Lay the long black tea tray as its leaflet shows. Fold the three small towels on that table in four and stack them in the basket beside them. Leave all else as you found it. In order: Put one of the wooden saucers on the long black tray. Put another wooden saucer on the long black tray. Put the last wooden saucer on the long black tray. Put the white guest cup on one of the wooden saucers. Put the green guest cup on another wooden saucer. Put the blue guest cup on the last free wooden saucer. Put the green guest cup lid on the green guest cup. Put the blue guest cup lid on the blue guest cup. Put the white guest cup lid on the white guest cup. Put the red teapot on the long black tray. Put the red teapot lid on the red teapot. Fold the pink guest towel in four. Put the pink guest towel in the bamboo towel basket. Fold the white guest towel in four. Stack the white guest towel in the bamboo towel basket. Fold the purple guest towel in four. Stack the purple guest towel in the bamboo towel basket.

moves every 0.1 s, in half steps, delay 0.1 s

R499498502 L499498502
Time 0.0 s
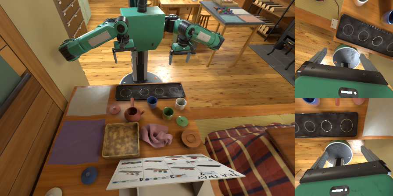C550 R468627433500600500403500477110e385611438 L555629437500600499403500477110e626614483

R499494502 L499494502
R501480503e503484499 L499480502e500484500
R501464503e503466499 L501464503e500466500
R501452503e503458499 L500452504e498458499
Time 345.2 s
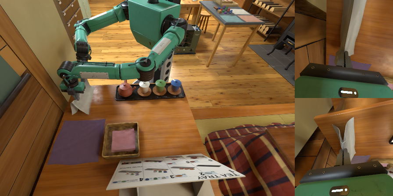C550 R394655416484587452598520504002e375614530 L396654378481598499598519504002e499603387

R471478499500500513500 L471478499500500513500
R478484500501502512500 L478484500499500511500
R482488500500502509500 L482488500498500508500
R489492499499500506500 L489492499499500506500
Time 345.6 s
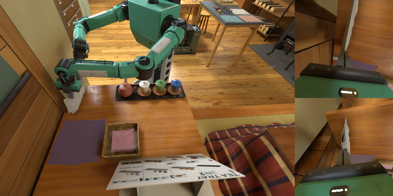C550 R388651416477585453596528503002e375611530 L390650378472596499596528504002e498603388

R493494501 L493494501500500504500
R497496501499500502500
L502498501499500502500
hold
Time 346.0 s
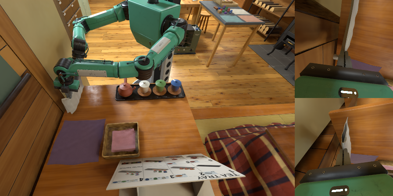C550 R387650415475584452595530503002e374611530 L388650378470595499595530504002e498603388

hold
hold
hold
hold
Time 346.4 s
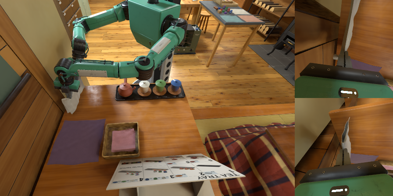C550 R387650415475584452595530503002e374611530 L389650377470595499595530504002e498603388

hold
R505496503501498503500 L504494502
R509496504 L505494503499500502500
R514504503500500504500 L513502502500500504500
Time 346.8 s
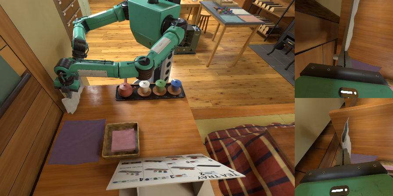C550 R387650416474584452595531504002e374610530 L389649378470595499595530504002e498603388

R519514503500500504500 L520514501500500504500
R525520503500500504500 L526520502500500504500
R527522504 L528522502500500504500
R528522502499500502500 L530522503
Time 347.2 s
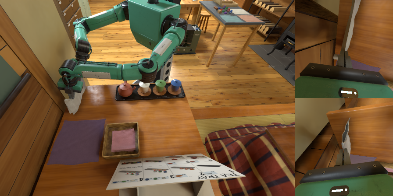C550 R391653416472583452594534504002e375613529 L393653378467594498594533504002e505606384

R528522502 L530522503
R530522503 L530522503
R530522503 L530522503
R530520503 L530520503
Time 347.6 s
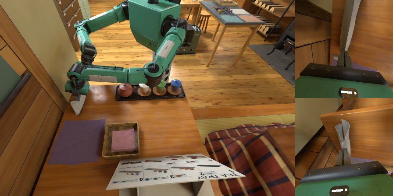C550 R397659416472583452594534504002e377616527 L399658378466594498594534504002e512610381

R530522503 L530522503
R530522503 L530520503
R530520503 L528520502e521506493
R530520503 L528520502
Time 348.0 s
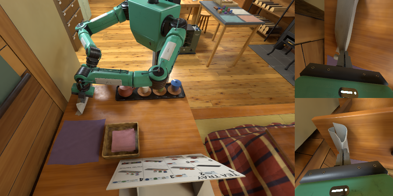C550 R404664417472583452594534504002e378619526 L405663379466594498594534504002e518612379

R529522505 L530522503
R527522504 L530522503501500498500
R528520502 L530520502
R530520503501500498500 L530520502
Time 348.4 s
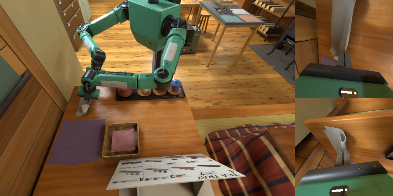C550 R410669417472583452594534504002e380623524 L411668379467594499594533504002e523614378

R530522503 L530520503
R530520503 L530520503499500497500
R530518503501500498500 L530518502
R528518502 L529518501
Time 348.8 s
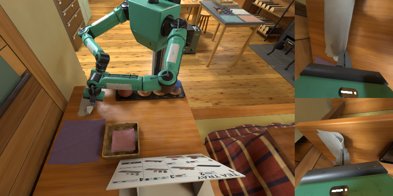C550 R416673418473584452594533504002e383626522 L418673379468595499595532504002e529616377

R526516502499500497500 L526516502501500498500
R521512502 L521512502
R518508504 L517508502499500497500
R512506503 L512504503
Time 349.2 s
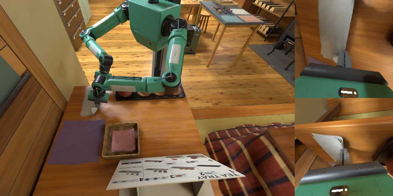C550 R421677417474584452595531504002e384629520 L423676379469595499595531504002e533617376

R507504504 L507502504
R504500502 L504500502
hold
hold
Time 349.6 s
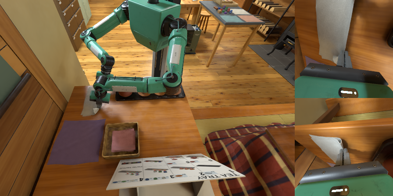C550 R423678418474584452595531504002e385629520 L424677380469595499595531504002e533617376

hold
hold
R501498503
L499498502
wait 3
R503496504500500500515 L501496503500500500514
R505496503500500500518 L504494502500500500518
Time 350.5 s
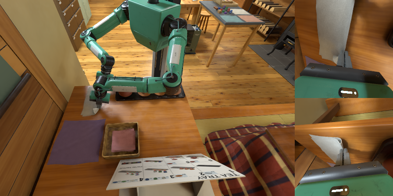C550 R423678418474584452595531504012e385629520 L424677380469595499595531504008e533617376

R508494502 L507494504
R508494502500500500510 L510494503500500500510
R510492503e499492493 L510492503
R510492503 L510492503
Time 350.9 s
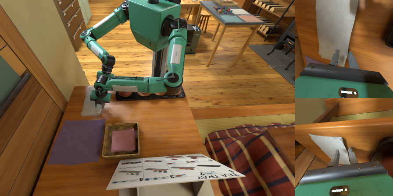C550 R425677418475584452595531504030e385629519 L426676380469595499595531504030e535617376

hold
hold
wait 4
R498498504
hold
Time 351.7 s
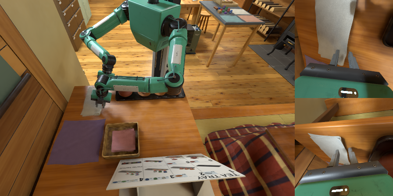C550 R425676418474584452595531504030e385628519 L426676380469595499595531504030e536617376

hold
hold
R501494503 L502490501
R501490503499500497500 L502482501499498497500
R498482504497500496500 L502470501500498496500
